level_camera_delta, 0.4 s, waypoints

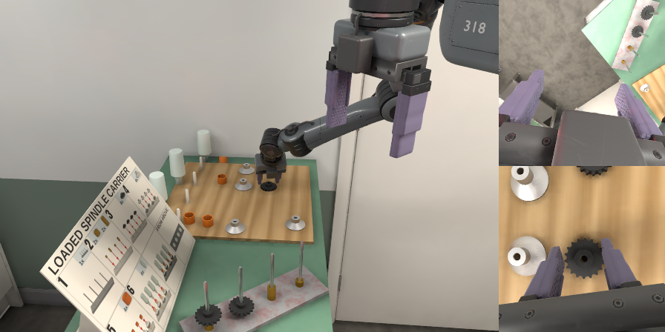R 53 693 1193, -4 87 50, 100 0 10, 48. L 139 200 460, 0 100 0, -54 0 84, 94. Base. Camera 738, -1 47 88, 100 1 0

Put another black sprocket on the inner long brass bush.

R501505499500500500464 L500500500 B500500500
